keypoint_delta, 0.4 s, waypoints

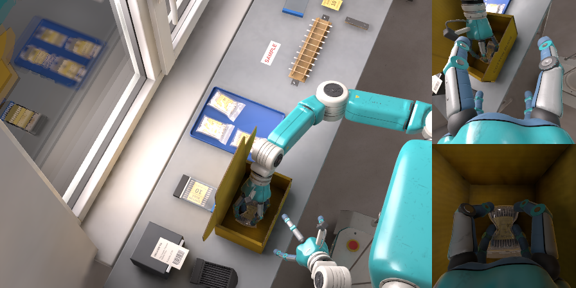R 42 1775 551, -24 79 -56, -41 44 80, 48, tips 0 -31 123, 30 0 123, 0 31 123, -30 0 123. L 172 1649 452, -27 67 69, 81 -23 54, 126, tips 0 73 123, 73 0 123, 0 -73 123, -73 0 123. Base. Camera 1808, -3 92 40, 100 3 0

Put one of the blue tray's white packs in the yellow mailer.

R499501497505495489494507511t500494500i506500500m500508499r492500500 L500500500501500500501500500 B500500500
